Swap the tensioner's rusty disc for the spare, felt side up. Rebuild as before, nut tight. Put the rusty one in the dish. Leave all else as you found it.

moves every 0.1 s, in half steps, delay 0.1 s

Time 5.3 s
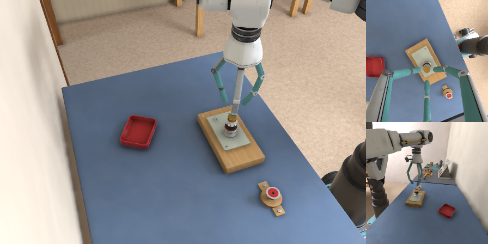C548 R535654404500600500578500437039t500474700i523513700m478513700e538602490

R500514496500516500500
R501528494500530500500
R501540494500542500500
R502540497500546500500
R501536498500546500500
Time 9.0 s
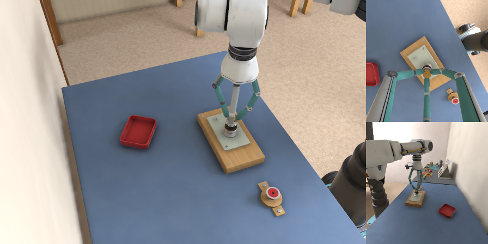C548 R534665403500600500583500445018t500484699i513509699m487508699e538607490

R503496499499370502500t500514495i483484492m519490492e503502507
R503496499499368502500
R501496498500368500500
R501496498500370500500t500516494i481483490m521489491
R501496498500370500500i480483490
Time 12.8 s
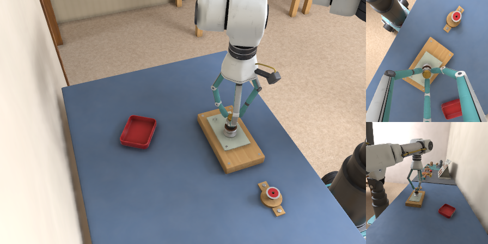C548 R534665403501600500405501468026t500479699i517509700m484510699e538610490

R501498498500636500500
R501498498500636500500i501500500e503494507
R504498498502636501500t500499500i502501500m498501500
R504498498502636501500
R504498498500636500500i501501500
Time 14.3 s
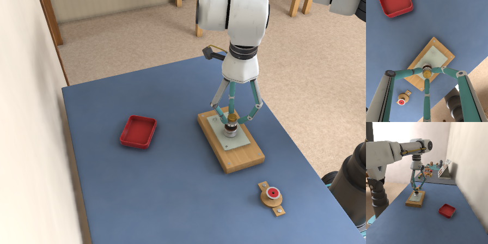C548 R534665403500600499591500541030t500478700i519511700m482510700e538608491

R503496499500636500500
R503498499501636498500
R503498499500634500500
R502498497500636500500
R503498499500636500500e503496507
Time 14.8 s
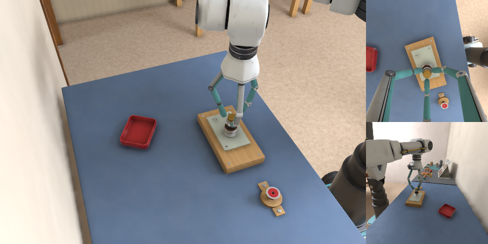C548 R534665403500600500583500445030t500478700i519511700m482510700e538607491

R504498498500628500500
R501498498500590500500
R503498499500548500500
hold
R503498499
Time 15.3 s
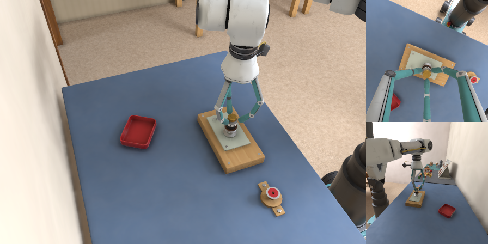C548 R534665403500600500519500402030t500478700i519511700m482510700e538606491

hold
Rt500504500i497499500m503498500
R501498498500498500500t500506500i495498500m505497500
Rt500506500i496497500m505497500
R503498499500496500500t500506500i496497500m505497500
R504498498502490501500t500503499i497498499m504498499
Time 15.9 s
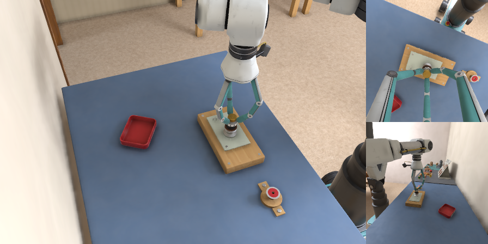C548 R534665403500600500518499402022t500483700i515509700m486508700e538606491

R504498498502452501500t500508497i490494496m510494496
R504498498502410501500t500513495i484491494m517491493
R504496498500378500500t500515495i483489493m519490492e502502504
R503496499500368500500t500514495
R502496497500366500500
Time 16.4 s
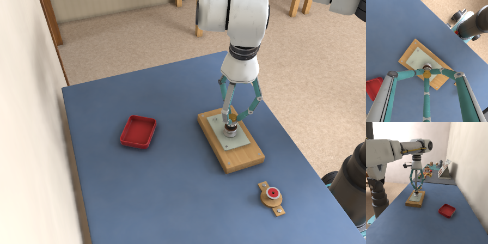C548 R534665404500600500557500418018t500485699i513509699m486507700e538606491

R502496497500364500500m519491492
R502496497500364500500
R503494499500364500500
R503494499499364502500e503502507
R503494499499364502500
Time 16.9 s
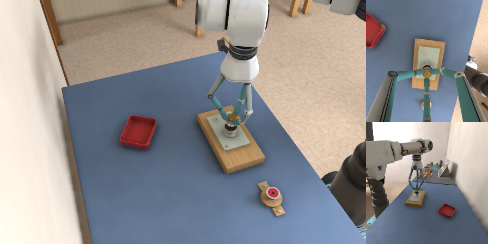C548 R534665403500600500600500504018t500485699i513509699m487507700e538608490

R503494499499364502500
R503494499500364500500
R501494498500364500500
R501494498500364500500e502502504
R501494498499364502500i485488493m519491492
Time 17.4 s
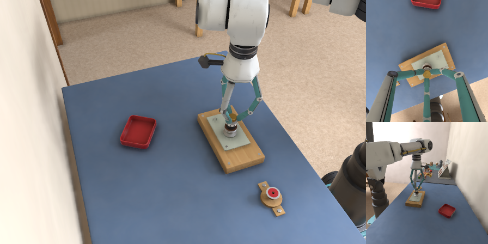C548 R534665404500600500549500587018t500485699i513509699m487507700e538609490

R504494498499364502500
R504494498499364502500
R501494498500364500500
R501494498500364500500
R501494498500366500500e502500501
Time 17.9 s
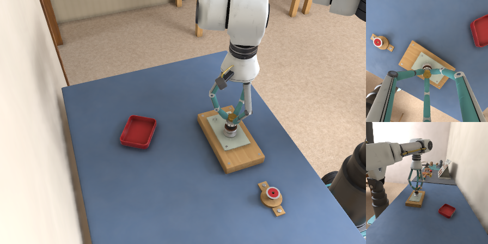C548 R535665404500600499452501588018t500485699i513509699m486507700e538609490

R502492497499366502500
R502492497499364502500
R502492497499364502500
R502492497500364500500
R502492497500364500500t500513496m520492492
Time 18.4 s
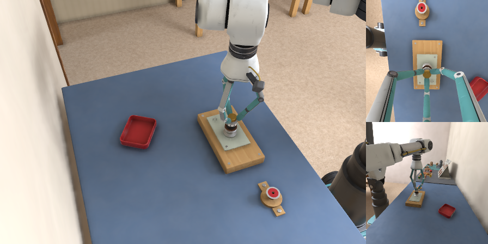C548 R534665404500600499400500506018t500485699i513508699m486507700e538610490

R502492497500364500500e501498503
R502492497500364500500
R504492498500372500500
R504492498500408500500
hold
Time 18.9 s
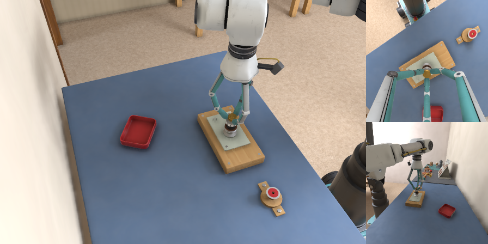C548 R534664404501600500448500415018t500484699i513508699m487507699e538611490

hold
hold
hold
R504498498
hold
hold
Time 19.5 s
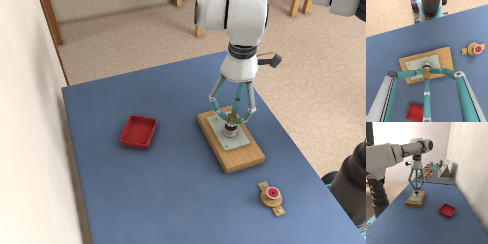C548 R534665404501600500459500409018t500484699i513508699m487508699e538611490

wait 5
Rm519491492
Rt500507498i492495497m510495497
R504492498t500499500i500500501m500500501
R504490498500526500500i501500500m499501500
R504492498500568500500t500499500i502500500
R501496498500608500500t500498500i502501499m499501499
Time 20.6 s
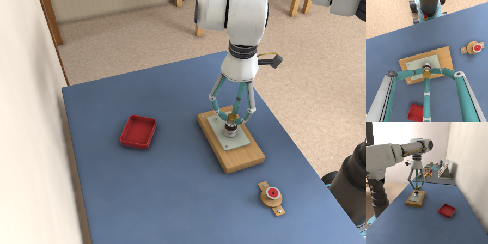C548 R535664403501600500447500416022t500482700i515508700m485509700e538611490

R501498498502628501500t500498500i502502500m498501500
R503498499502634501500t500497500i502502500m497501500
R503498499500636500500i502501500m497501500e504494509
R503498499500636500500
R502498501500636500500
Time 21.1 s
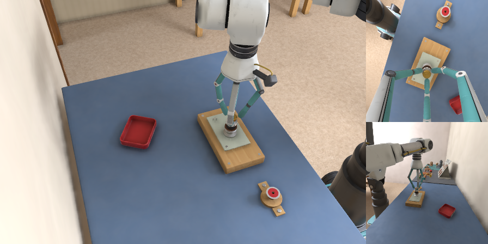C548 R535664403501600500401500487029t500479700i518510699m482511700e538610489

R503498499500636500500
R504498498500636500500
R504498498500636500500
R501498498500636500500
R501498498500636500500e504494505
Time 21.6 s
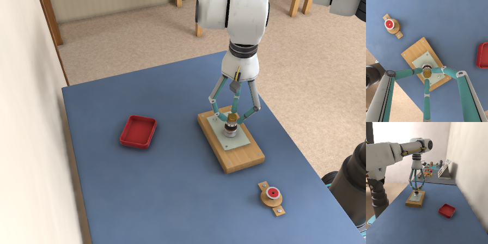C548 R535664403500600499437501578030t500479700i518510699m481511700e538610490

R503498499500636500500
R504498498500636500500
R504500498500636500500
R501500498501636498500
R501498498501636498500e501496506
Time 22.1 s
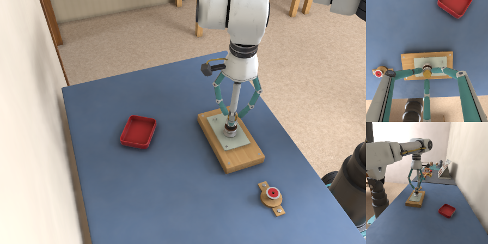C548 R534664403500600499533501595030t500479700i518510699m481511700e538609491

R503498499502636501500
R503498499502636501500
R504498498502636501500
R504498498500636500500e503494507
R504498498500636500500
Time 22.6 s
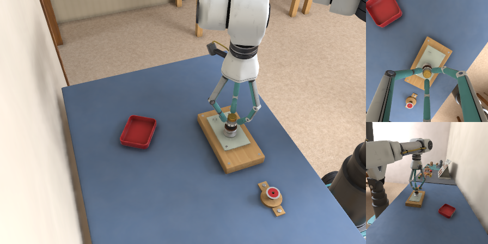C548 R534664403500600500598500522030t500479700i518510699m481511700e538608490

R503498499500636500500
R503498499500636500500
R501498498500636500500
R501498498500636500500
R501498498500636500500e503494507
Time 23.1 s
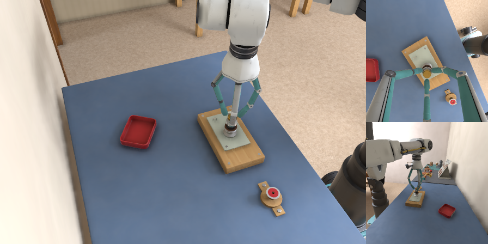C548 R534664403500600500563500422030t500479700i518510699m481511700e538607490

R503498499500612500500
R504498498500568500500
R504498498
hold
hold
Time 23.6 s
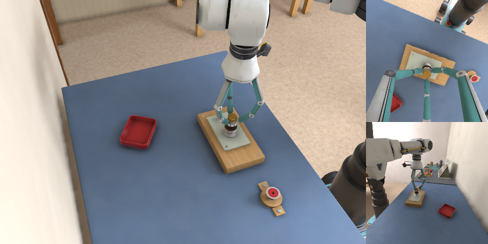C548 R534664403500600500517500402030t500479700i518510699m481511700e538606491

R503498499500500500500
Rt500506500i496498500m505497500
R501498498500498500500
Rt500506500m505497500
Rt500501499i496498500m505497499
R504498498500474500500t500502499i499499500m502499499
R504496498500430500500t500508497i493496497m508496497
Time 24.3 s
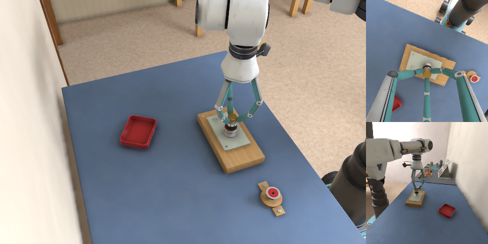C548 R534665404500600500518500402021t500483700i515509700m486508700e538606491

R503496499500392500500t500513496i487492495m514492495
R501496498500372500500t500516495i484490493m519490493
R502496497500366500500i484489493e501502506
R504496498500364500500
R504496498500364500500
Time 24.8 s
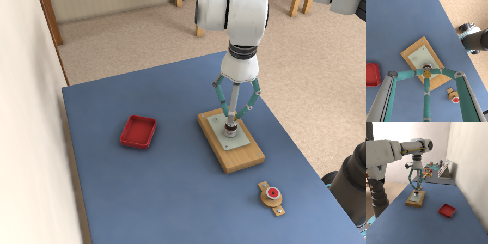C548 R534665404500600500584500446018t500485699i514508699m487507700e538607490

R504496498499364502500
R504496498499364502500
R503494499500364500500
R503494499500364500500
R501494498500364500500e502500504
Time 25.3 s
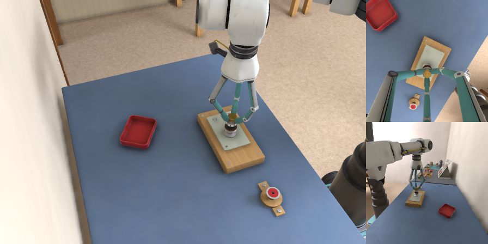C548 R534664403500600500590500543018t500485699i514508699m487507700e538608490

R503494499499364502500
R503494499499364502500
R503494499499364502500
R501494498500364500500
R501494498500364500500
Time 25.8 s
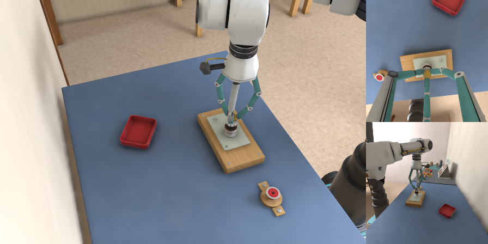C548 R534664404500600500521500598018t500485699i513509699m487508700e538609490

R502494497500364500500
R501494498499364502500t500513496i485488493m519490492e502500504
R501494498499366502500
R501494498499366502500
R502494497500364500500
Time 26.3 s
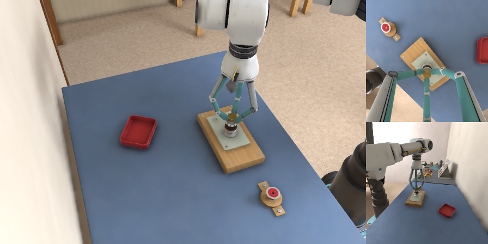C548 R534664404500600500428500570018t500485699i513508699m486507700e538610490

R502494497500364500500
R502492497500364500500
R502492497500364500500e501498506
R504492498499364502500
R504492498499364502500
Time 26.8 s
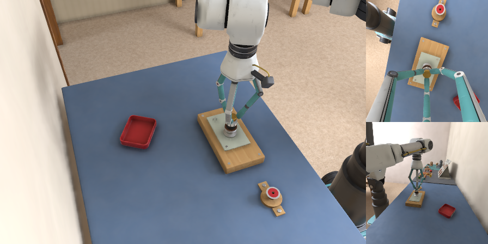C548 R534664404501600500406501467018t500484699i513508699m487507700e538610490

R504492498500364500500
R502492497500388500500
R502492497500432500500
hold
hold
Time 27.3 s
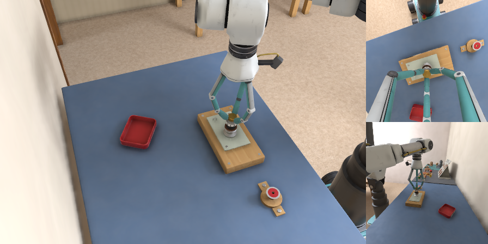C548 R534664404500600500456500410018t500484700i514507699m487507700e538611489

hold
hold
R504498498
hold
hold
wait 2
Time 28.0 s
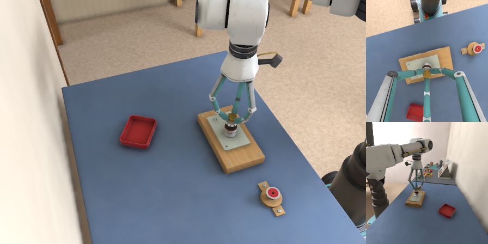C548 R534664404500600500458500409018t500484700i514507699m487507700e538611490

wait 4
R504494498t500507498i492495498m509495497
R504492498500508500500t500499500i500500501m500500501
R504492498500546500500i501500500m499500500
R504494498500588500500t500499500i501501500m499501500e503492507
R503496499500620500500t500498500i502501499m499501499e505474510
R501498498500632500500i503502499m498501499
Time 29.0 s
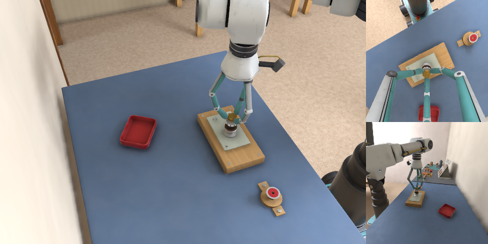C548 R535664403500600500432500426023t500482700i515508699m484509701e538611489

R502498501500636500500t500497500m497500499e505478510
R503500499500636500500i502501500m497501499
R503498499500636500500i501501501m498501500
R503498499500636500500
R503498499500636500500
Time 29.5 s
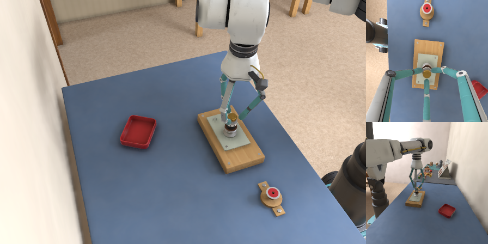C548 R535664403500600500402500518030t500479700i518510699m481510699e538607491

R501498498500636500500e503494507
R501500498500636500500
R501498498500636500500
R503498499500636500500
R503498499500636500500
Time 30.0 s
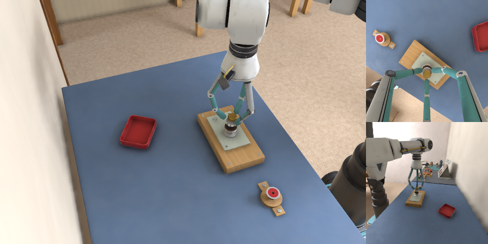C548 R534664403500600500463500593030t500479700i518510699m481510700e538606491

R504498498500636500500e504490505
R504500498500636500500
R504498498500636500500
R503500499500636500500
R501498498500636500500
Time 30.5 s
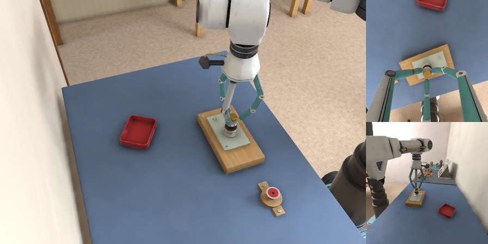C548 R535664403500600499560501580030t500479700i518510699m481510700e539604491

R501498498501636498500
R504498498501636498500e502490504
R503498499500636500500
R503498499502634501500
R503498499502634501500
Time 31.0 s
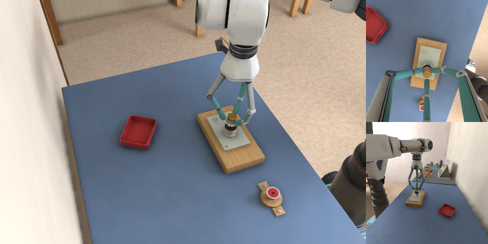C548 R534664403500600500600500492030t500479700i518510699m481510700e539603491

R501500498500636500500
R502500497500636500500
R503498499500636500500e503492507
R504498498500628500500
R501498498500592500500
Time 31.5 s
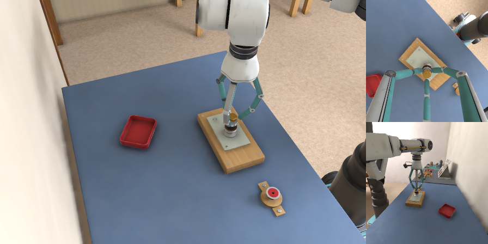C548 R534665404500600500546500411030t500479700i518510699m481510700e539602491

hold
R503498499
hold
R503498499500500500500
Rt500504500i498499500m503499500
Rt500506500i496498500m505498500
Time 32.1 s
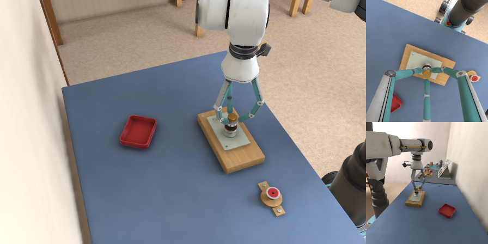C548 R534664403500600500518500402030t500479700i518510699m481510700e539601491

R504498498500498500500t500506500i496498500
Rt500506500i496498500m504498500
R504498498500490500500t500501499i499500500m504497500
R502498497500452500500t500504498i498499499m502499499
R502498497500410500500t500509497i492495497m508495497
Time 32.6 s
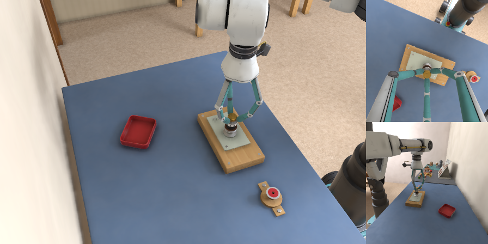C548 R534664404500600500519500402021t500483701i515509700m485508700e539601491

R502496497500378500500t500513496i488492495m513494495
R504496498500368500500t500513496i487491495m514494495e501506506
R504496498500366500500t500514495i486490494m515493494
R504496498499364502500t500515495i484490494m516491494
R504496498499364502500i483489493m517491493
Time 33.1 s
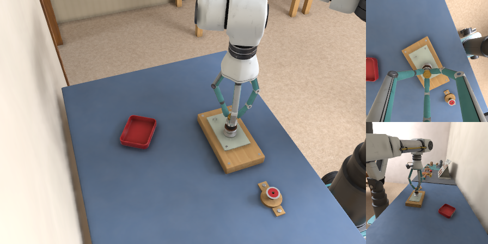C548 R534665404501600500589500455018t500485699i514508699m487508699e539602491

R504494498499364502500t500515495
R504494498500364500500e501506503
R504494498500364500500
R503494499500364500500
R503494499499366502500
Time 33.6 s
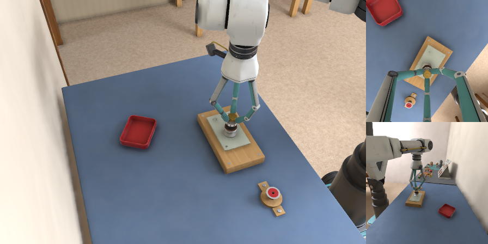C548 R534664403500600500590500543018t500485699i514508699m487508699e538604491

R503494499499366502500e503502502
R503494499499364502500
R501494498500364500500
R501494498500364500500
R501494498500364500500
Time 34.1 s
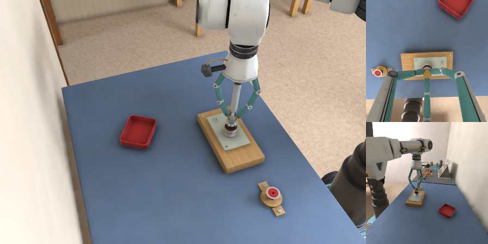C548 R535664403500600500511500599018t500485699i514508699m487508699e538605491

R501494498499364502500e502504504
R503494499499364502500
R501494498499366502500
R501494498500366500500
R502492497500364500500i485488493m518491493
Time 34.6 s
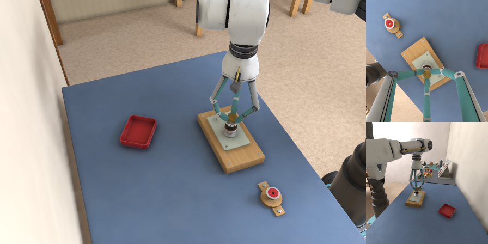C548 R534664404500600500422500563018t500485699i513508699m486508699e538606491

R502492497500364500500e501502503
R502492497500364500500e501500503
R502492497500364500500e501500503
R502492497500364500500e501504503
R502492497500364500500e501504503
